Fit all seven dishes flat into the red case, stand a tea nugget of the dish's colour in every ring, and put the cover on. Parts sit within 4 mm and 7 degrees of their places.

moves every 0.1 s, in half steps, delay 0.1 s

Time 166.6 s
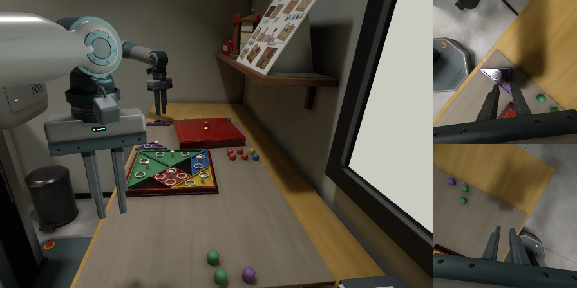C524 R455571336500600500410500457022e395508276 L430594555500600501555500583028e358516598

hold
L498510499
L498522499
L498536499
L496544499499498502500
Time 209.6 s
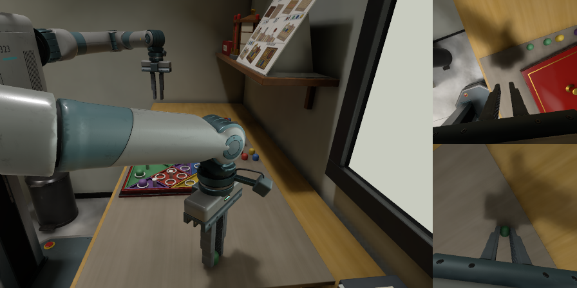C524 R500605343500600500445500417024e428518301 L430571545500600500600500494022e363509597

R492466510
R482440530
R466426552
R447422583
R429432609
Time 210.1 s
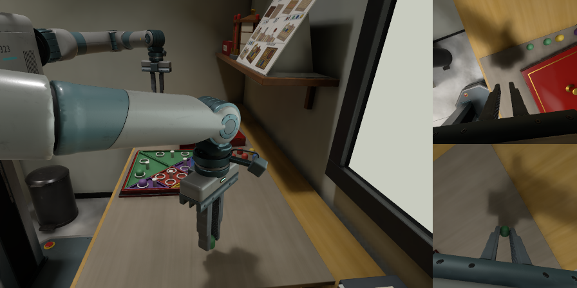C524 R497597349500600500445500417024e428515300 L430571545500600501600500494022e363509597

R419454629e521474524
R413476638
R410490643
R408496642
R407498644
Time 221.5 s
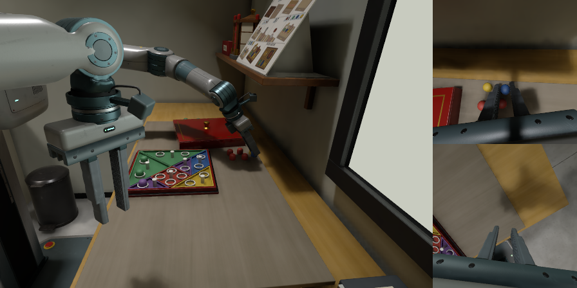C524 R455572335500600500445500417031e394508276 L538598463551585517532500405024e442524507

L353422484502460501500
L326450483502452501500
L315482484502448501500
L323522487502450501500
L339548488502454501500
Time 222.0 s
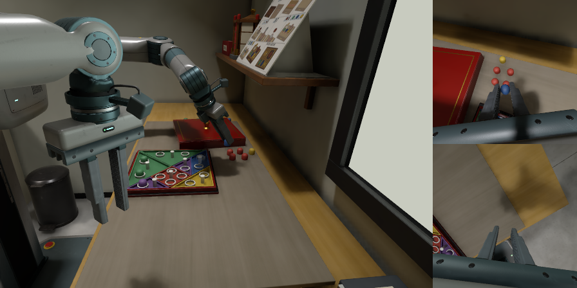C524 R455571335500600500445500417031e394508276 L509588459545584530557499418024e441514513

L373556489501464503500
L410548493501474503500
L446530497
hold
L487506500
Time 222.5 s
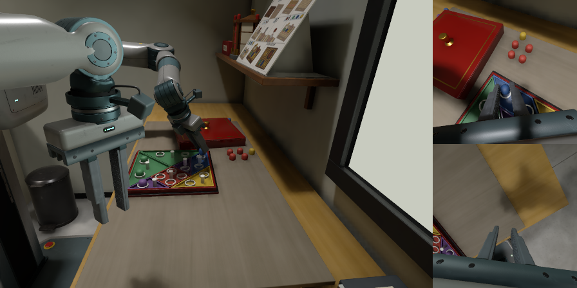C524 R455572335500600500445500417031e395508276 L489597457537584539572500431024e442520511

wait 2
L497498501
L497498501
L497500501
L497504501498500499500
L497506501
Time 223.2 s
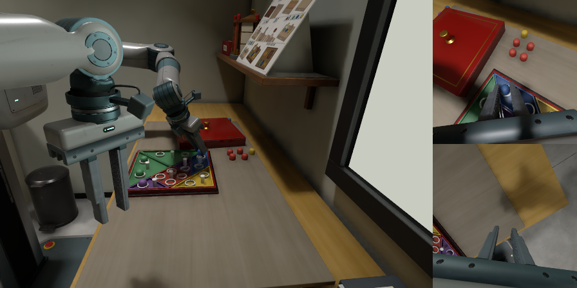C524 R455572335500600500445500417031e395508276 L488597457537584539572501431024e442521510

L497506501
L497506501
L497506501
L497506501
L497508501
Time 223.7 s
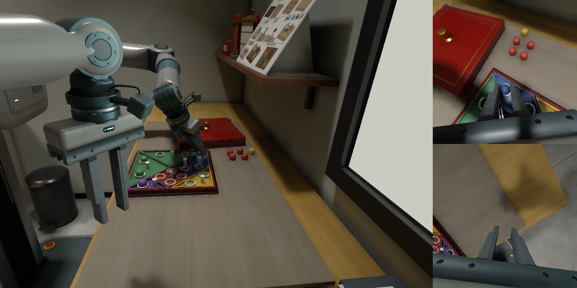C524 R455572335500600500445500417031e395508276 L488599457537585539572500431024e442522511

L497510501
L497510501
hold
hold
hold
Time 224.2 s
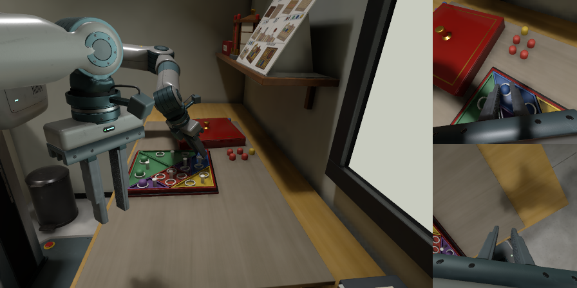C524 R455571335500600500445500417031e395508276 L488601457537585539572500431024e442523510

L497500501500500500507
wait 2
L499498502
L499492502
L499480502
L505464504500502500500
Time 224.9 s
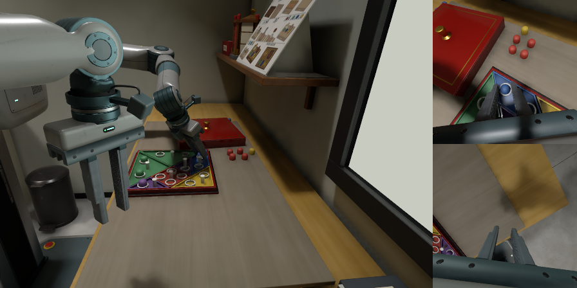C524 R455572335500600500445500417031e395508276 L488601456537585539572500431031e442523510

L518448508500506500500
L542450519497514501505
L575462529497522501500
L606478542497530501500
L632490553497538501500
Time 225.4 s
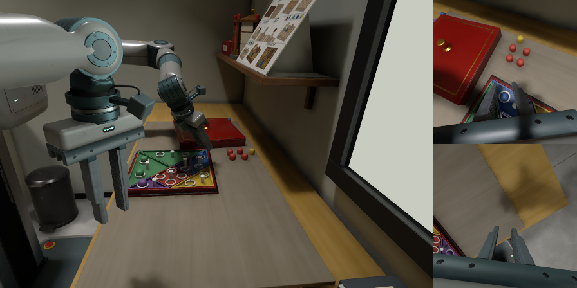C524 R455572335500600500445500417031e395508276 L493593458538585536568500427036e441517513

L647494558498544499500
L657494561498546499500
L651496559499546497500
L641502556499542496500
L617508548502536494500
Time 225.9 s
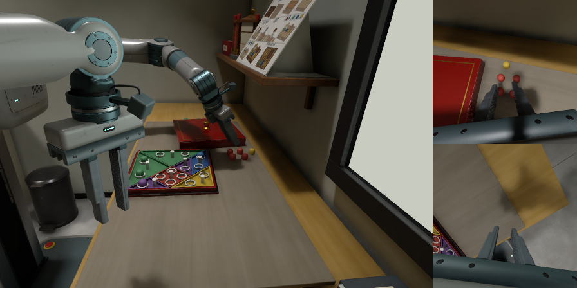C524 R455572335500600500445500417031e394508276 L521592469545586523546500411036e440516519

L587512536502528494500
L554512522
L528508511499510496500
L511502506
hold
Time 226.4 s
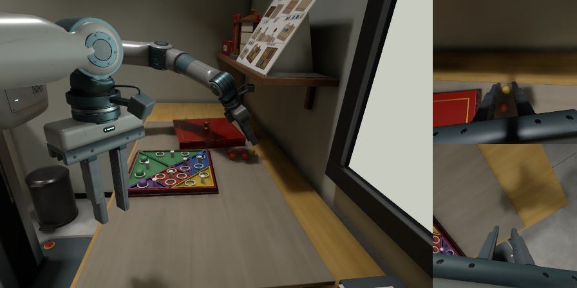C524 R455572335500600500445500417031e394508276 L538595476550585516529500404036e440519519

hold
hold
L497508501
L497520501500498500500
L497532501
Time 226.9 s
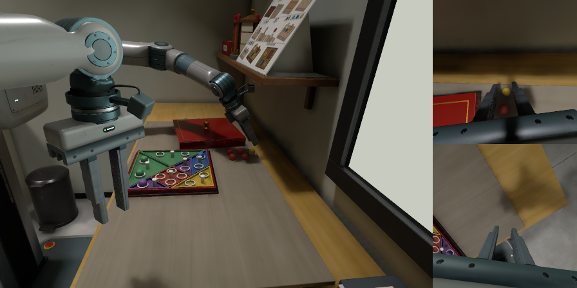C524 R455572335500600500445500417031e394508276 L539595476551584515528500404036e440520519

L497540501
L497538501
L496532499
L497520501500500500500
L497512501
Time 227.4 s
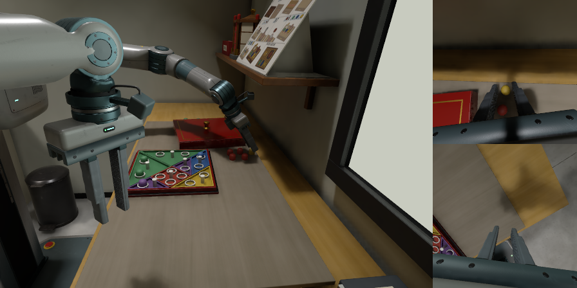C524 R455572335500600500445500417031e394508276 L539602476551585515529500404036e440524518

L497506501
hold
hold
L497498501500500500486
hold
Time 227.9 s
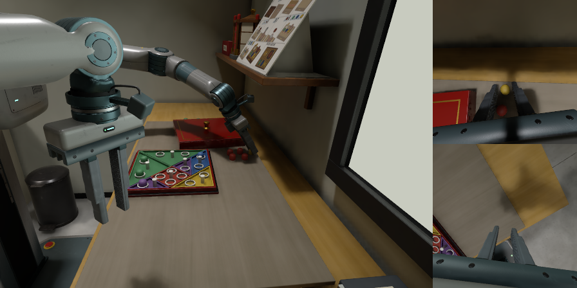C524 R455572335500600500445500417031e394508276 L539604476551585515529500404036e440525517

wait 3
L497498501500500500497
hold
hold
L494484498500502500500
L489466494500506500500
L475442479500516500500
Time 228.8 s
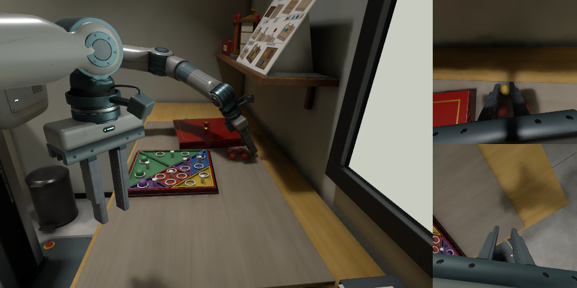C524 R455572335500600500445500417031e394508276 L539604476551585515529500404024e440525517

L457426458500528500500
L435426431500542500500
L414440410500556500500
L400460395500566500500
L393480386497572501500
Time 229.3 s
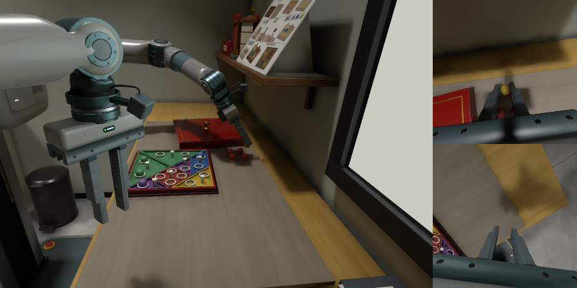C524 R455571335500600500445500417031e394508276 L531592466553585505509501400024e439516525

L391492385497574501500
L388498382499576502500
L388500382500576500500
L389504380500574500500
L396520389497570501500
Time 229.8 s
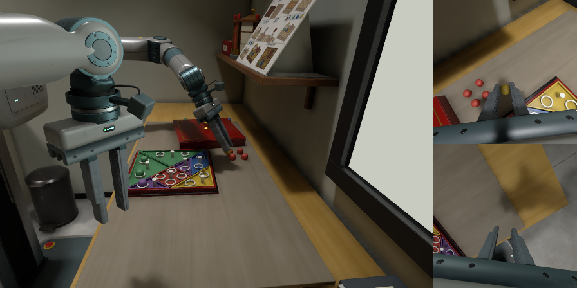C524 R455572335500600500445500417031e394508276 L510589443549585479460501408024e437514530

L409536402497562501500
L428544427497548501500
L450538449500534500500
L469526473500520500500
L484512486
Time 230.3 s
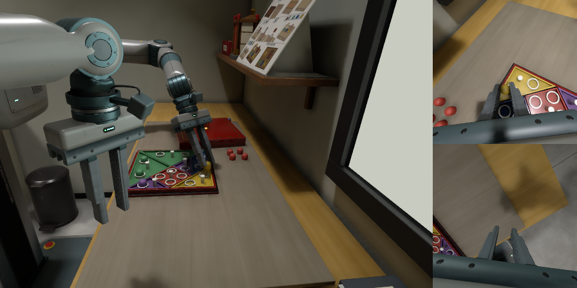C524 R455572335500600500445500417031e395508276 L494596425537585462428500431024e437518527

hold
hold
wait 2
L497500501
L500502500499500502500
L500504500
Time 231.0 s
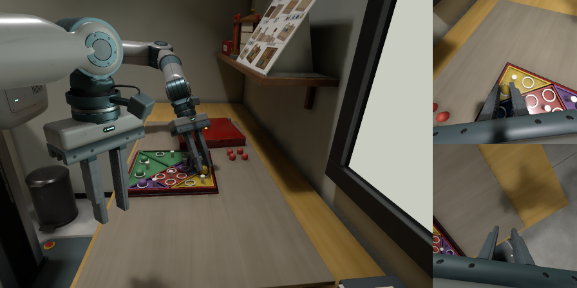C524 R455572335500600500445500417031e394508276 L492598423535585460425500434024e438519527

L499504502
L497504501
L497506501
L497506501
L497508501
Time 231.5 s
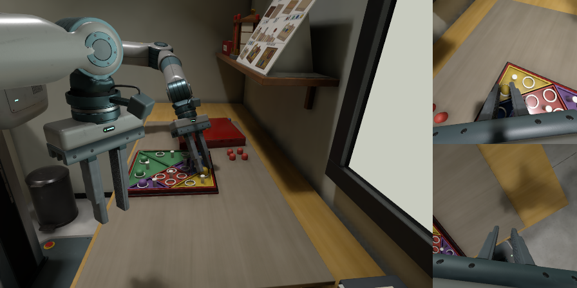C524 R455572335500600500445500417031e394508276 L492599423535585460425499434024e438520526

L497508501
L497508501
L497506501
hold
hold
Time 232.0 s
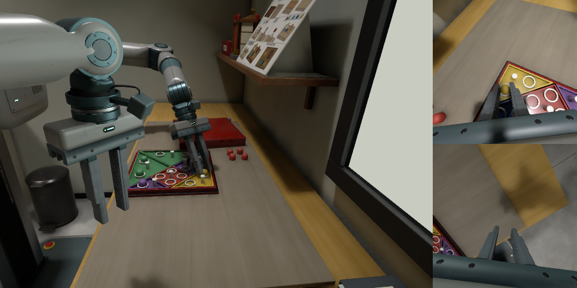C524 R455572335500600500445500417031e394508276 L492601423535585460425499434024e438521526

hold
hold
L497500501500500500506
hold
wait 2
L497490501
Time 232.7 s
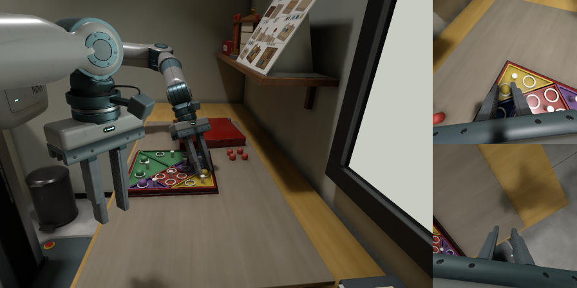C524 R455572335500600500445500417031e395508276 L492601423535585460425499434030e438522526

L497476501
L499458508
L502438520500496500500
L506436544501492503506
L512446578503484505500
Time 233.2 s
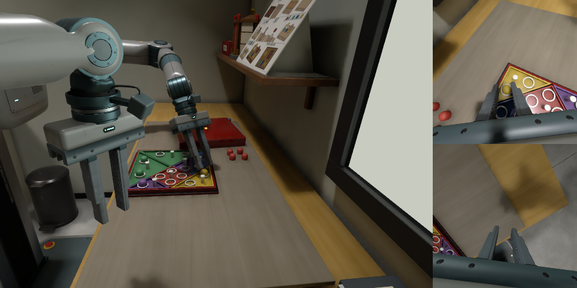C524 R455572335500600500445500417031e394508276 L493595424535585460426499433030e438518527

L519466612502478507500
L523482643503470509500
L528492661503466509500
L530496673503464509500
L532496675503464509500
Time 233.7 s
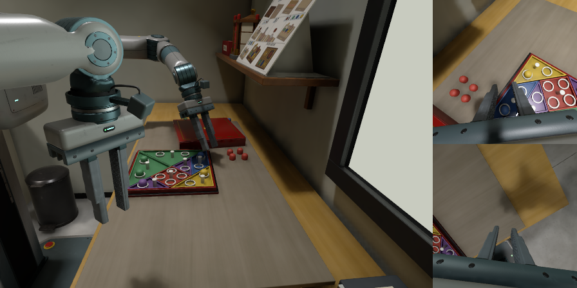C524 R455571336500600500445500417031e394508276 L497589448537587468438497421036e432513541

L532498675504464508500
L531498677504462508500
L531498677504462508500e452488566
L531498677504462506500
L531498677505462504500
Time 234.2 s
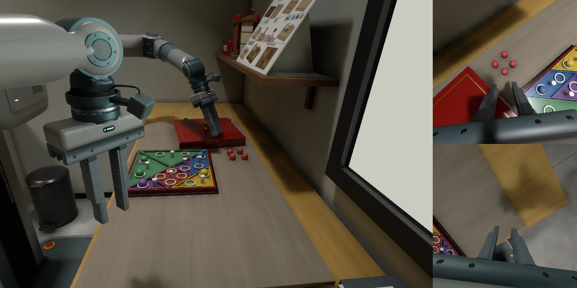C524 R455572335500600500445500417031e394508276 L504589483538590479460496408036e422512557

L531498677505462504500
L533498678503462503500
L533498678504462501500
L531498677504460499500
L531498677504460499500
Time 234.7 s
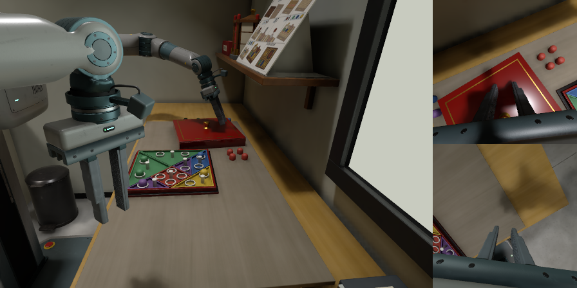C524 R455572335500600500445500417031e394508276 L510589518540591492485497401036e413511567

L531498677503460499500e478500520
L532498675503462497500
L532498675504462495500
L530504668504464495500
L527518657504466495500
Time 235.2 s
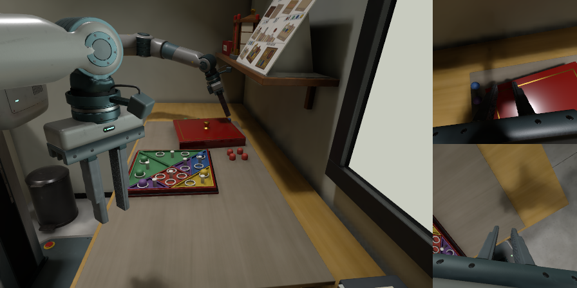C524 R455571336500600500445500417031e394508276 L517589552541591504512499401036e408511572

L522528630502472494500
L517532594501478496500
L509526560501486496500
hold
L500506513
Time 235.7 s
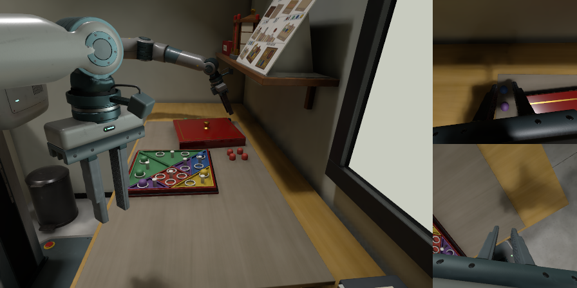C524 R455571336500600500445500417031e394508276 L520595574542590511528499404036e408516572

hold
hold
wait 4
L499498497
hold
hold
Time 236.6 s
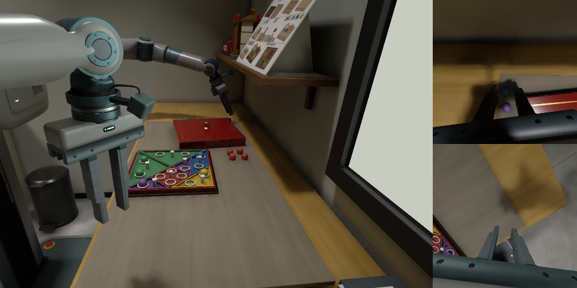C524 R455571336500600500445500417031e394508276 L521595575543590512528500404036e408517572

hold
Re504490501 L496508501
L495520503
L495532503
L495540503
L496538501
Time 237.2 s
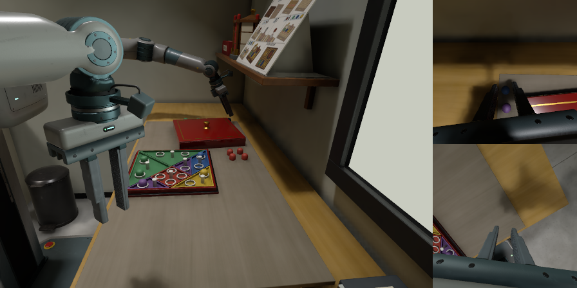C524 R455571336500600500445500417031e394507276 L520598575542590512528500404036e409517572

L497530501
L496520501
L497512501
hold
hold
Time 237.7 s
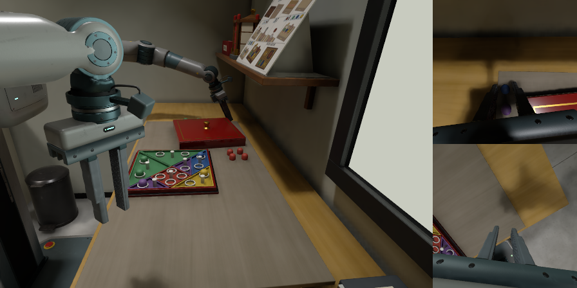C524 R455571336500600500445500417031e394507276 L520604575542590512528500404036e409520571

hold
L498498499500498500486
hold
hold
L498498499500500500500
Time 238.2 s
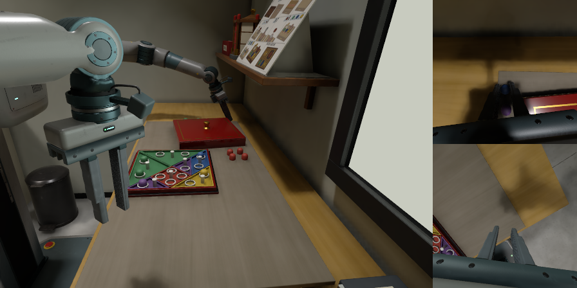C524 R455571336500600500445500417031e394507276 L520604575542590513529500404024e409521571

hold
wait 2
L498482499
L496466499
L496440494500502500500
L491422482500504500500
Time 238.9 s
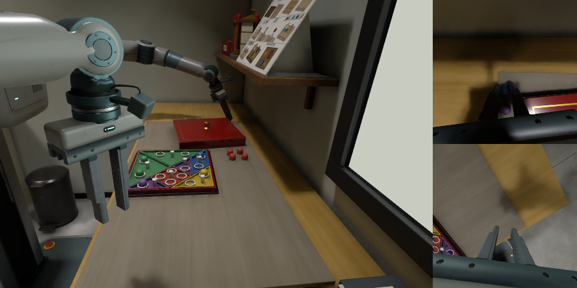C524 R455571336500600500445500417031e394507276 L520602575542590513529500404024e409520571

L486418455500512500500
L478426421500518500500
L469450386499528502500
L461470358499534502500
L458486338500538500500e500486500
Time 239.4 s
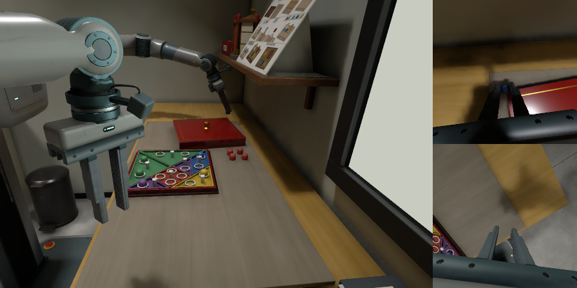C524 R455571336500600500445500417031e394507276 L517588562543590508518500402024e406512574

L455494328500540500500e506488494
L453498326500542500500e515488486
L452500323497542501500
L454498324497542501500
L453500326497542501500
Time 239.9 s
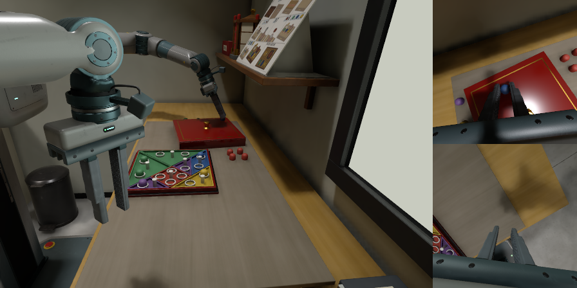C524 R455571336500600500445500417031e394507276 L509587528544590496491500400024e407509573

L453500326500542500500
L452498323500542500500
L454498324498542499500e553494442
L453498326498542499500e555494436
L453498326497542501500e557498431
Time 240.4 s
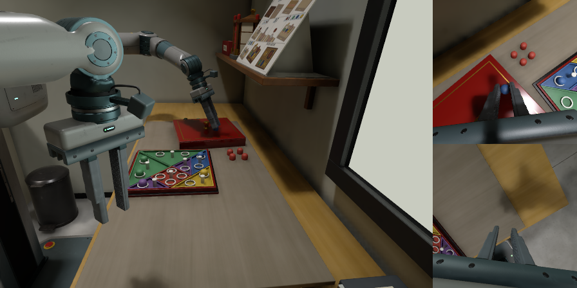C524 R455572335500600500445500417031e394507276 L501588493541590484463500407024e415509566

L451498325499542502500
L451498325500542500500
L453500328498542499500
L456502335498540499500
L458510349498538499500
